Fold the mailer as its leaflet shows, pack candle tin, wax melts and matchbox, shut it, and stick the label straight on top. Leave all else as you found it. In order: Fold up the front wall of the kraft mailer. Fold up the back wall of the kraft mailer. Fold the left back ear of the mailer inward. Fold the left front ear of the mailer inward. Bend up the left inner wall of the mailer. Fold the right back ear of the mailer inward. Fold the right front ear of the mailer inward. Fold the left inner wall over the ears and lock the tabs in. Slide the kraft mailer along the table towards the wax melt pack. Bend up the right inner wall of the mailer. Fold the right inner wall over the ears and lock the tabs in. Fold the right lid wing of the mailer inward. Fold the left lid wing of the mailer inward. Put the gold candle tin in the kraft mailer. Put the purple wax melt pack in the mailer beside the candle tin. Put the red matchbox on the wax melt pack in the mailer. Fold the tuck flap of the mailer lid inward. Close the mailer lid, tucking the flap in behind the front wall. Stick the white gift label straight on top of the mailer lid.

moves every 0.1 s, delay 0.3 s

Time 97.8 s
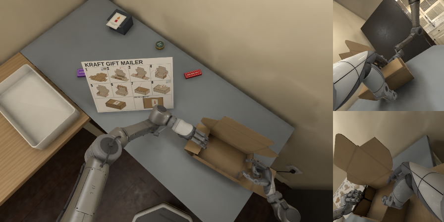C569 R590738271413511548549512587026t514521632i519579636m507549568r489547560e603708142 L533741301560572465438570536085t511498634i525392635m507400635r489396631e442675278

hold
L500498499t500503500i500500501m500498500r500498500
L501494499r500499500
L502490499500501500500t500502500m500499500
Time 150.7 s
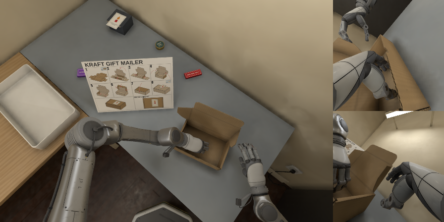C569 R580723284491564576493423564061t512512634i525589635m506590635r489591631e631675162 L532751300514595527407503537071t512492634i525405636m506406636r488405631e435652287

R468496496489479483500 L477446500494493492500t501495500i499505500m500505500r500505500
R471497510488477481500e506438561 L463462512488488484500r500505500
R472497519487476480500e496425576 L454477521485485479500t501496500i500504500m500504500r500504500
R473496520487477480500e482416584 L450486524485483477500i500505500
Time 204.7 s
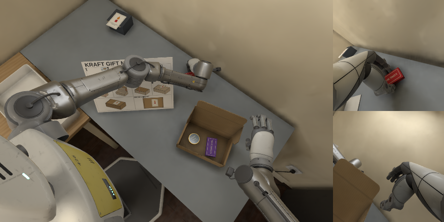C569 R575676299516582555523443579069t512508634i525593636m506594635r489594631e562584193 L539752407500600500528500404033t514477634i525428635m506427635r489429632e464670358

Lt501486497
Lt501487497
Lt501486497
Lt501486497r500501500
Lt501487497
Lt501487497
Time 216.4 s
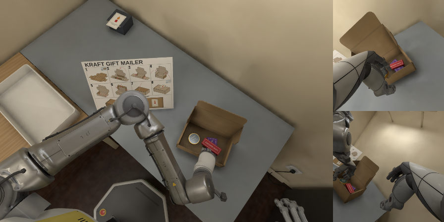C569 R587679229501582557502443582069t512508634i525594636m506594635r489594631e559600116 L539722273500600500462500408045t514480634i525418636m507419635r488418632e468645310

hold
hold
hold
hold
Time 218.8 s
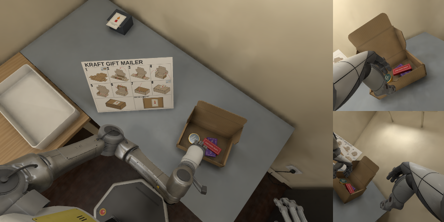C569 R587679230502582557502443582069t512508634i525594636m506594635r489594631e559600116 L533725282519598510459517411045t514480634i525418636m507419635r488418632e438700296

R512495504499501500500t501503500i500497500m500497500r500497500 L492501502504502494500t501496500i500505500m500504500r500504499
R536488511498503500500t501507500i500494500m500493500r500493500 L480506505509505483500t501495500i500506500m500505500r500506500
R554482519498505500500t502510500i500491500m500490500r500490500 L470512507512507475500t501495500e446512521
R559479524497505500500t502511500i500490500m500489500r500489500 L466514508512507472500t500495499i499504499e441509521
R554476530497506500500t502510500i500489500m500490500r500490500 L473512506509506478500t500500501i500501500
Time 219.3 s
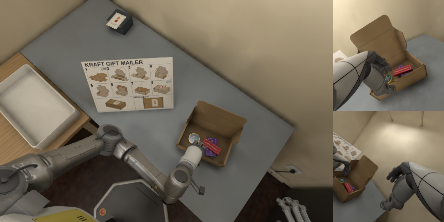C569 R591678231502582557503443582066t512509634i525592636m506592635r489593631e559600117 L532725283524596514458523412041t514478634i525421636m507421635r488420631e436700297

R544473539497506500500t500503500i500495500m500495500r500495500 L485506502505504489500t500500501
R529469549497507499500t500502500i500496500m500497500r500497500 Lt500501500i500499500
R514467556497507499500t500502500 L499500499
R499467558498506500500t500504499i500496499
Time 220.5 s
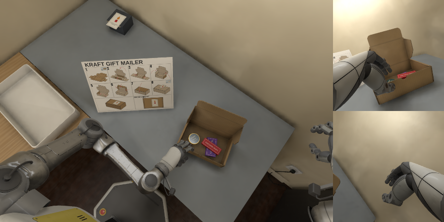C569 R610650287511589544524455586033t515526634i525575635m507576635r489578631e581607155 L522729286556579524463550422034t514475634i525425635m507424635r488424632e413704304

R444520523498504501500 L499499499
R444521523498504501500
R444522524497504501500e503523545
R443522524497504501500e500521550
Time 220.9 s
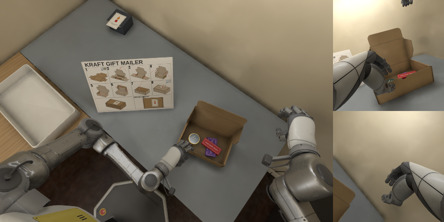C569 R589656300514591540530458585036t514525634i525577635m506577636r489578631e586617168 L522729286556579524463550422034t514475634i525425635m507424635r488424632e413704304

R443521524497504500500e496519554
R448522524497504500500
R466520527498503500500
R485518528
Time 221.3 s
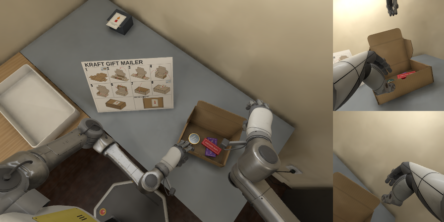C569 R570664308514592536536461585036t514525634i525577635m506577636r489578631e586626185 L522729286556579524463550422034t514475634i525425635m507424635r488424632e413704304

R496511518
hold
hold
hold
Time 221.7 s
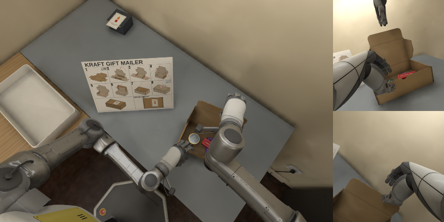C569 R555673319516593533539464584036t514525634i525577635m506577636r489578631e583634204 L522729286556579524463550422034t514475634i525425635m507424635r488424632e413705304

hold
R499499500
R500499500
R500499499
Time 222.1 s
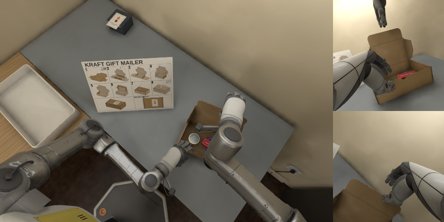C569 R555674321516593533539464584036t514525634i525577635m506577636r489578631e583635205 L522729286556579524463550422034t514475634i525425635m507424635r488424632e413705304

hold
hold
hold
R498510500499501501500t500503500i500498500m500497500r500498500 L502512508t500499500i500502500m500502500r500503500e498496502
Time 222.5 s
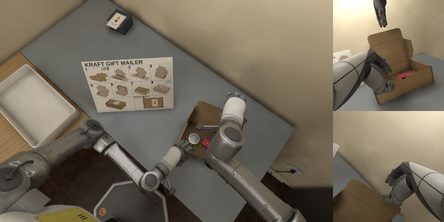C569 R556674321516593533539464584036t514525634i525577635m506577636r489578631e583635205 L522729286556579524463550422034t514475634i525425635m507424635r488424632e413705304

R499520500497501502500t501506500i500494500m500494500r500494500 L505523515t501495500i500505500m500506500r500506500e497495502
R499524500i500495500 L504523514t501492500r500506500e497497501
R499522500498500501500t501505500i500495500m500494500r500495500 L502516508t501491500i500505500m500505500r500506499e499500500
R498519499t501504500i500495500m500495500r500495500 L500512504t500497500i500505500m500505500r500505500
R499517498t501504500i500495500r500495500 L500510502t500497500i500505500
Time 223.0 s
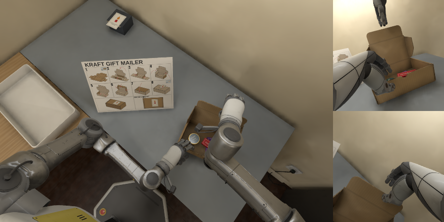C569 R555678320515594531541466585031t515527634i525575636m506574636r489575631e582637206 L523734289556579524463550422031t515473634i525427635m507426635r488427632e413704305

R499510499t500504499i500497499m500498499 L499506501i500502499m500501499
Rt500501500i500499500 Lt500493498i500503499m500502499
Lt500499500i500501500m500501500
Rm500499500r500498500 Lt500499500i500501500m500501500r500503500
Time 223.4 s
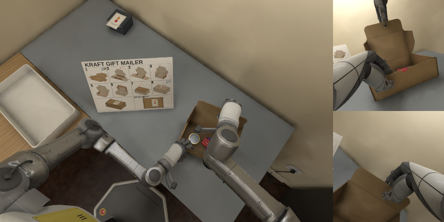C569 R555686320514595529541468585020t516532634i525569636m506568636r489569631e581642206 L524740291556579524463550422018t516466634i525432635m507432636r488433632e412705304

Rt501504500i500496500m500496500r500495500 Lt499503501i500499500
Ri500494500r500495500 Lt500499500i500502500m500503500r500505499
Rt501505500m500496500r500495500 Lt500497501i500503501m500504501r500506499
Rt501504500i500494499m500496500r500495500 Lm500504500r500506500
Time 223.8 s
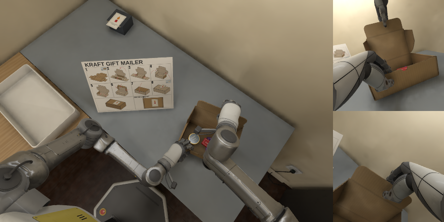C569 R555688320514595529541468585016t516534634i525567636m506567635r489567631e581643206 L524741291556579524463550422012t516463633i525435635m507434635r488434632e412705304

Rt501504500i500494499m500496500r500495500 Lt501496500i500505500m500505500r500505500
Rt501504500i500495500m500496500r500495500 Lt500500499i500506500m500505500r500504500
Rt500499500i500496500m500496500r500500499 Li500506500m500505500
Rt500502499i499500500m500501500r500498499 Lt500498499i500502499m500500499r500502500
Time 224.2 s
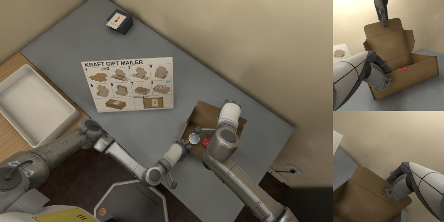C569 R555688320514595529541468585005t517539634i525561635m506561635r489560632e581643206 L524741291556579524463550422008t516462635i525437636m507438636r488441631e412705304

Rt501507498i499498499m500500499 Lt501492499i499504498m500500499
Rt501513496i499496498m500499499r500499500 Lt501487497i498506497m500501499
Rt501514495i499494497m500497499r500498499 Lt501486496i498507497
Rt501513496i499493497r500497499 Lt500492498i499505498m500501500
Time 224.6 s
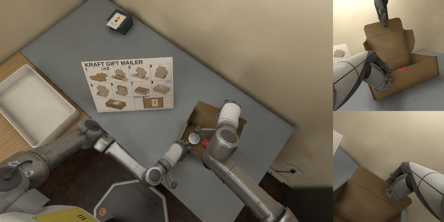C569 R555688320514595529541468585002t517539635i525557636m506558635r489558631e581642206 L524741292556579524463550422004t516462634i525441636m507443635r488445631e412705304

Rt501512496 Lt500493498i499506498r500501500
Rt501512496 Lt500493498r500502499
Rt501512496 Lt500492497i499506498
Rt501512496 Lt500492497
Rt501512496 Lt500492497
Rt501512496 Lt500492498
Rt501512496 L499498499t500492498i499505498
Rt501512496 Lt500492498m500501499
Rt500512496r500496498 Lt499492497
Rt500512496 L499499499t499492497
Rt500512496 Lt499492497
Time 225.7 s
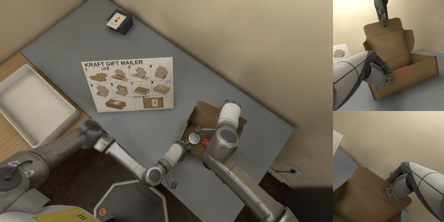C569 R556688320514595529541468585000t517542634i525557635m507558635r489559632e581643206 L524741291556579524463550422001t517459634i525441636m507443635r488446631e412705304

Rt500512496r500497499 Lt499492497
R499500498506500497500t500511497i499494498 Lt499493498i500505498
R498501497517500492500t500511497 Lt499493498
R498503495525500488500t500511497e494545480 Lt499493498
R498505494528500486500t500511496e490551479 Lt499493498i499504499
R497508495529500486500t500511496e485553482 Lt499493498
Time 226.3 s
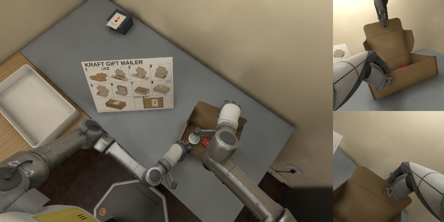C569 R556688321515594532540465585000t517542634i525557635m507558635r489559632e581644205 L524741291556579524463550422001t517459634i525441635m507443634r488446631e412705304

R497512497529501486500t500512496e481554485 Lt498493498
R498514497523500488500t500512496e483542490 Lt498494498i499505498
R498514496513500493500t500511497e489525493 Lt498493498i499506498
R497513493506500497500t500510497e494514494 Lt498492497
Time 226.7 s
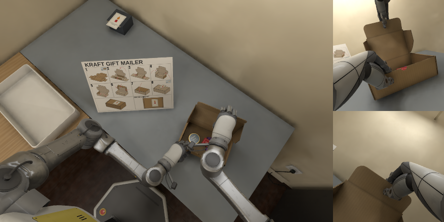C569 R555689320531568566529427562002t517541634i525560636m507558635r489559632e578662197 L524741291556579524463550422001t517459634i525440636m507443634r488446631e412705304

R495514489t500508498i498491497m500496498r500495498e496510493 Lt498491497i499506498m499502499
R493517485t499507498e496510490 Lt498491497i499507498
R492519483t499506498e496510488 Lt498494498i499505498
R492519482498500501500t500504499i499496499m499498499r500498499e497508488 Lt498494498
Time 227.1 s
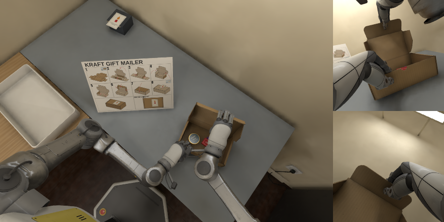C569 R554692318536553577523415548000t518544634i525559636m507560635r489560632e574674193 L524741291556579524463550422001t517458634i525440636m507442634r488446631e412705304

R495516483496500502500t500501499i500501500m500501500r500502501e500503489 Lt498493498
R498515489495500503500t500501499 Lt498493498
R501517496t500501499i500500499m501500500r500502500 Lt497493498
R504520504t500501499m500498499r500501500 Lt497492497i499506498
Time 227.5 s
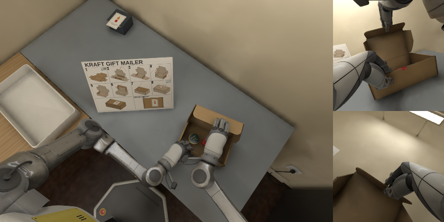C569 R551698311536554576523416549001t517542634i525559636m507560635r489559632e573677188 L524741291556579524463550422001t517459634i525440636m506443634r488446631e412705304

R507521511i499498499m499497499r500501499 Lt497491497
R509520517t500501499i499499498m499497498r500504499 Lt497490497i499507498m500502499
R511519520t500497499i499504498m498498497r500506499e495503517 Lt497490497
R510517518t499493499i499505497m498500497r500510499e496502516 Lt497490497r501502499
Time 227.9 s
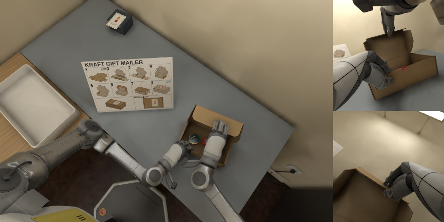C569 R551703310535556575524417551015t516537635i526566637m508569637r489564633e572678186 L524741291556579524463550422001t517458634i525440636m506443634r488446631e412705304

R507514512t498489498i498509497m498502496r500510499e497502512 Lt497494498i499505498
R500505500t498487500i499510500m499506498r500510499 Lt498497499i500503499m500501500r500501500
R493494484t498489500i500510501m499509498r500510500 L500499499t500499500i500499500m500500501r499500500
R487486473t498490500i501509501m499511499r500511500 L500493498t500500499m500499500r499499500
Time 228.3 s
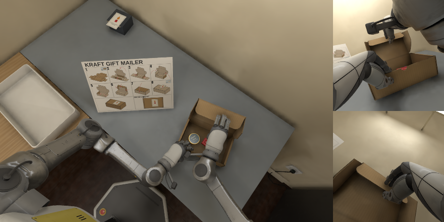C569 R555710318535556575524417551025t515531634i525571635m506574636r489572632e570680192 L524741291556579524463550422001t517458634i525440636m506443634r489446631e412705304

R485482469t499491500i501509500m499513499r500510500e505495480 L500484498t500501500
R487480474t499494500i500507500m500508501e506492484 L500476499i500500499m500499499r500499500
R491478483i500505501m501501502e506491490 L499473499t500501500i500499500m500498500r500498500
R493473494496500502500i500501500m501497502e508486499 L495478490500501500500t499504500i500495500m500495500r500494500
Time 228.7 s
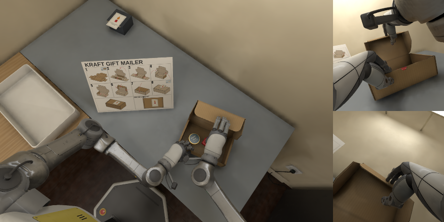C569 R552707311535557574525418552052t513517634i525585635m505587633r489585631e571680188 L525739291556579524463550422003t517459634i525438636m506442635r488445631e412705304

R494467503488501505500i500499500e512477511 L487487474501501501500t499508500i500492500m500491501r500489500e502504495
R495464510482500508500i500498500e515466522 L484497465506506505500t498511500i500490500m500488501r500485500e503502496
R497465514478500510500e516456529 L487506469515515511500t498511500i500489500m500487501r501490500e506493507
R502468520476500511500e515448535 L494512481522523517500t498511500i500489500m500488500r501487500e510481520
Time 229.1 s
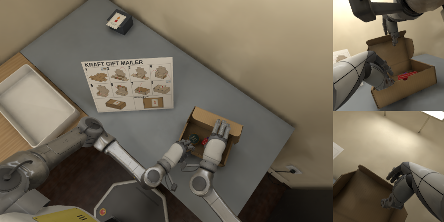C569 R549699305534559573526419553062t512513634i525591636m506590635r489589631e574676183 L524731289556579524463550422007t517461634i525437636m506440634r488442631e413703305

R508474526474500512500e512442539 L499515491524525519500t498511500i500490500m500488500r501489500e514473527
R512484530473500513500 L502516496524526520500t498511500i500490500m501489500r500488500e517469528
R514496531474500513500 L503516498524526520500t498511500i500489500m501489500r500487500e519467526
R510502523481500510500 L502515498524526520500t498511500i500489500m500489500r500487500e522465524
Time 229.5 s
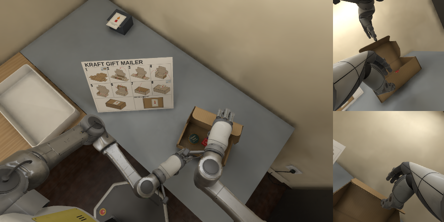C569 R549685311523584549536446576060t512513634i525589635m506589635r489589631e580659194 L520733277548582530438556446038t514476634i525422636m506423635r489425631e415701307

R504501511491501505500 L502514498523526520500t498511500i499489500m500489500r500487500e525464520
R500500501497501501500 L502515497523526520500t499509499i499491499m500491500r500490500e528463516
L502515496524525519500e531463512
L502515497524525519500r500498500e534464507
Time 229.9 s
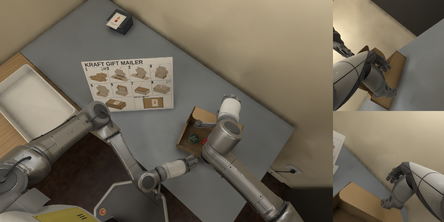C569 R554684321510597521541477588060t512513634i525589636m506589635r489589631e581640209 L521739277539582542414548486062t512488634i525410636m507410635r489410631e423689317

L502515498523525520500e535464503
L501512499518520516500e529470500
L500505500509510508500
hold
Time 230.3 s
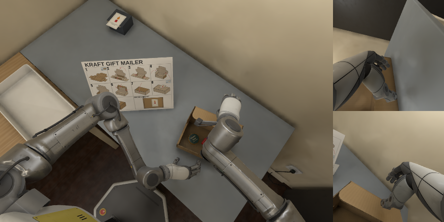C569 R554684321509598518542480588060t512513634i525589636m506589635r489589631e580639210 L522746277535574558408515536079t511497633i524401635m507401635r489401631e436675322

hold
hold
hold
hold
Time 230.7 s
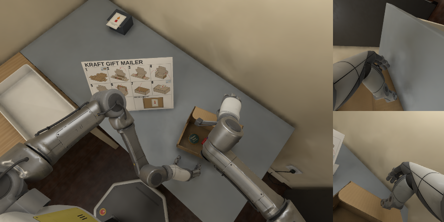C569 R554685321509598518542480588060t512513634i525589636m506589635r489589631e580639210 L522749277535570562413500549079t511497633i524401635m507401635r489401631e443667322

R495509495499499501500t500501500r500498500 L501499503
R491518489497499502500t500506500i500497500m500499500r500496500 L502499508
R487523479496499502500t500502500i500499500r500499500 L504499510
R484522471495500502500t501504500i500496500m501495500r500497500 L504499511
R484523467495500502500i500499500m500499500 L504499510
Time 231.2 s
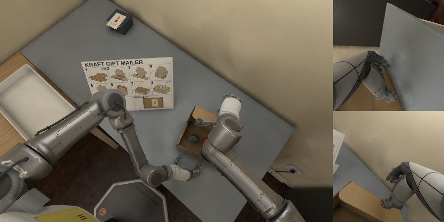C569 R553686321508598518542480589060t512513634i525589636m506589635r489589631e581640210 L522749277535571562413500549079t511497633i524401635m507401635r489401631e443667322

R484524469495500502500t500506500i500496500m500498500r500496500 L503499509500499500500
R487526474495500502500t501511499i499493499m500497499e501511489 L501499506
R490526481496500502500t500509499r500496500e499510494
R494531489495500502500t501513498i500493500m500496500 L499500501
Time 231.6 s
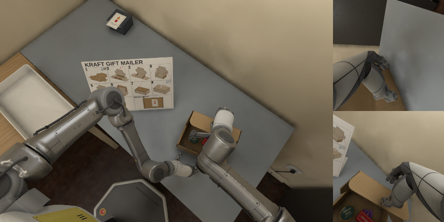C569 R549694312506599513542486590052t513517634i525586636m506586635r489586631e581645205 L524749281535571562413500549079t511497633i524401635m507401635r489401631e442665324

R498535497494500502500t501515497
R502529504494500502500t501516497i500496500
R502518504t501515498
R499512497500500499500t501514498
